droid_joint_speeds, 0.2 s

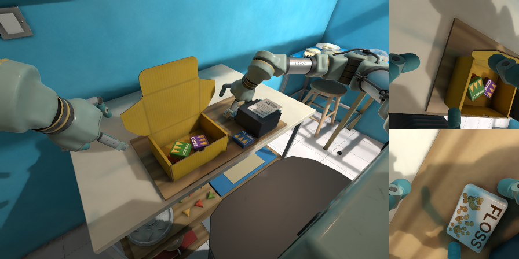R joints 79 54 -82 110 -145 88 28, 570 -270 47, 47 4 -88, -88 -8 -47, 106, tips 0 -61 147, 53 31 147, -53 31 147. L joints 96 62 -74 124 -120 90 4, 492 220 208, 47 -33 -82, 67 -47 57, 86, tips 0 51 147, 44 -25 147, -44 -25 147. Torso joints 289. Base. Camera 110 213 503, 62 -40 -67, -56 -83 -3

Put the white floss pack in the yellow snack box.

[-0.02, 0.00, 0.00, -0.01, -0.01, -0.02, 0.01, 0.25, 0.000, 0.000, 0.000, 0.000, 0.000, 0.000, 0.000, 0.000, 0.000, 0.00, 0.00, 0.00, 0.00, 0.00, 0.00, 0.00, 0.39, 0.000, 0.000, 0.000, 0.000, 0.000, 0.000, 0.000, 0.000, 0.000, 0.000, 0.000, 0.000, 0.00]
